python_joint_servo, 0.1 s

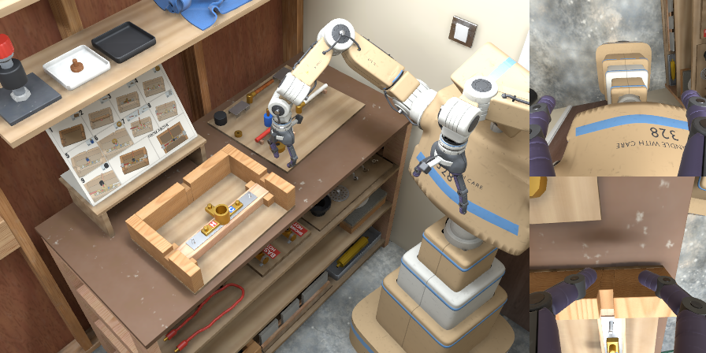R joints -31 134 15 98 -58 31 29, 366 -482 130, 0 0 -100, -12 99 0, 43, tips 0 -30 146, 0 29 146. L joints 170 -11 -124 76 -67 86 -100, 280 44 395, 0 0 -100, 0 -100 0, 126, tips 0 75 146, 0 -74 147. Torso joints 488. Base. Camera 1110 560 1446, -37 -57 -74, -81 58 -4
right.servo_j([-0.544, 2.337, 0.256, 1.719, -1.017, 0.549, 0.512])
right.gripper.move(0.043)
right.move_thumb(0.000, -0.030, 0.146)
right.move_index(0.000, 0.029, 0.146)
left.servo_j([2.961, -0.195, -2.160, 1.324, -1.162, 1.501, -1.740])
left.gripper.move(0.126)
left.move_thumb(0.000, 0.075, 0.146)
left.move_index(0.000, -0.074, 0.147)
torso.move(0.488)
base.move(0.000, 0.000, 0.000)

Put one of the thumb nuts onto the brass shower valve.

right.servo_j([-0.500, 2.306, 0.211, 1.741, -1.022, 0.536, 0.439])
right.move_index(0.000, 0.030, 0.146)
left.servo_j([2.962, -0.196, -2.160, 1.323, -1.162, 1.502, -1.739])
